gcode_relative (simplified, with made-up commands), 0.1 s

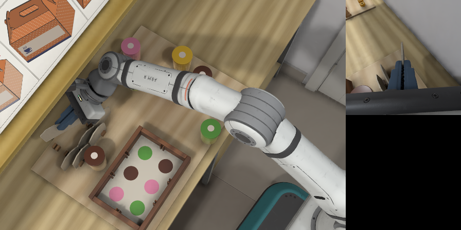R 786 249 142, 28 75 -60, 93 -37 -4, 3. Base. Camera 313 392 1334, 21 -27 -94, -79 -62 0

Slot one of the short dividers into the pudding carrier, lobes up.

G91 G1 X-8.9 Y0.2 Z2.1 A-1.0 B1.2 C-3.5 S0.2
